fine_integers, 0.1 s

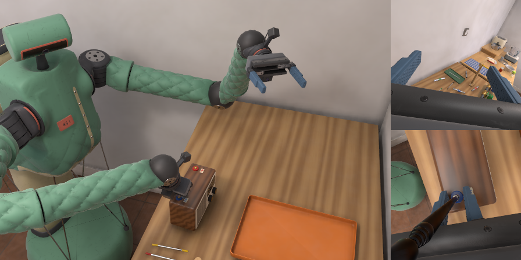R 696 -128 140, -3 44 -90, 100 7 0, 25. L 936 31 536, 72 -69 -7, -68 -73 7, 110. Base. Camera 1189 -929 1171, -37 68 -63, 88 47 0
69647,-12800,14010,-18957,-20253,-4365,2458,93650,3079,53594,18535,-6638,16755,11000,0,0,0

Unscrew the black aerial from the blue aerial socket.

69617,-12807,14028,-22803,-16642,-5249,2458,93663,3117,53584,18543,-6621,16739,11000,-2,-3,-2
